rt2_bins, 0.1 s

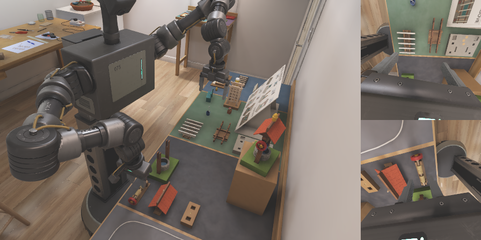R 392 -257 88, -2 15 -99, -99 -17 0, 38. L 420 240 254, 0 0 -100, 100 0 0, 110. Base. Camera 808 -685 823, -41 69 -60, 83 55 6

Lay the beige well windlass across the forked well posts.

0 128 130 124 120 126 128 167 128 128 128 128 128 128 0 128 128 128
